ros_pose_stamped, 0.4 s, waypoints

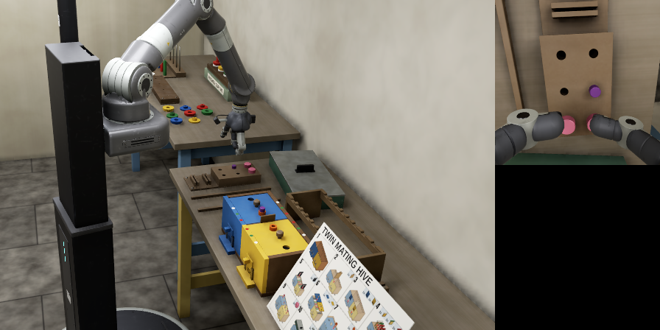R 587 247 136, 1 5 -100, 27 96 5, 24, tips 0 -25 158, 30 122 159, 0 22 160, -30 125 157. Base. Camera -470 -1529 1083, 48 76 -44, 86 -50 6
pose: {position: {x: 0.5867, y: 0.2470, z: 0.1363}, orientation: {x: 0.136, y: 0.990, z: 0.027, w: 0.003}}
gripper: {position: 0.0238}
thumb: {thumb_x: 0.0000, thumb_y: -0.0249, thumb_z: 0.1576}
index: {index_x: 0.0303, index_y: 0.1224, index_z: 0.1591}
middle: {middle_x: 0.0000, middle_y: 0.0222, middle_z: 0.1603}
ring: {ring_x: -0.0303, ring_y: 0.1250, ring_z: 0.1567}
base: {forward: 0.0000, left: 0.0000, turn_left: 0.000}

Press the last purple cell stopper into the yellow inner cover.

pose: {position: {x: 0.5993, y: 0.2812, z: 0.0828}, orientation: {x: 0.087, y: 0.996, z: 0.032, w: 0.003}}
thumb: {thumb_x: 0.0000, thumb_y: -0.0246, thumb_z: 0.1576}
index: {index_x: 0.0303, index_y: 0.1254, index_z: 0.1562}
middle: {middle_x: 0.0000, middle_y: 0.0223, middle_z: 0.1602}
ring: {ring_x: -0.0303, ring_y: 0.1260, ring_z: 0.1563}
